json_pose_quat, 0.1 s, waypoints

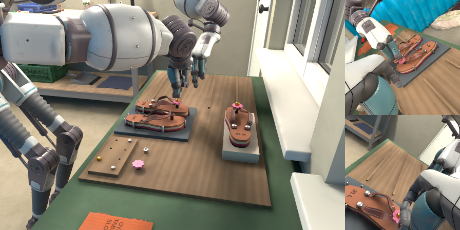R 704 -88 91, 0 0 -100, 3 100 0, 0, tips 24 49 133, 28 63 134, 9 56 78. L 752 67 102, 1 -1 -100, 13 99 -1, 47, tips 21 -12 154, 21 -104 155, 9 -54 93. Base. Camera 879 -910 464, -21 86 -47, 97 23 0
{"right": {"position": [0.704, -0.088, 0.091], "rotation": [0.000, -0.013, -1.000, 0.001], "gripper": 0.000, "thumb": [0.024, 0.049, 0.133], "index": [0.028, 0.063, 0.134], "middle": [0.009, 0.056, 0.078]}, "left": {"position": [0.752, 0.067, 0.102], "rotation": [0.004, 0.064, 0.998, -0.004], "gripper": 0.047, "thumb": [0.021, -0.012, 0.154], "index": [0.021, -0.104, 0.155], "middle": [0.009, -0.054, 0.093]}, "base": [0.000, 0.000, 0.000]}

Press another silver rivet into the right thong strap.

{"right": {"position": [0.704, -0.088, 0.090], "rotation": [0.001, -0.012, -1.000, -0.002], "thumb": [0.027, 0.064, 0.125], "index": [0.031, 0.050, 0.126]}, "left": {"position": [0.752, 0.066, 0.102], "rotation": [0.004, 0.062, 0.998, -0.004], "gripper": 0.048, "thumb": [0.021, -0.011, 0.154], "index": [0.022, -0.104, 0.155], "middle": [0.009, -0.054, 0.092]}}
